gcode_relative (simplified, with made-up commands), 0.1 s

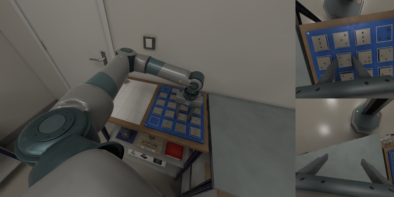R 519 -345 251, 0 0 -100, 0 100 0, 128. L 554 185 27, 1 0 -100, -42 91 0, 58. Base. Head 44 44. Camera 115 56 578, 51 49 -70, 69 -72 0

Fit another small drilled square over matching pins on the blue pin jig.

T2 G91 G1 X-4.3 Y5.6 Z9.6 A-0.1 B0.1 C0.4 S57.8
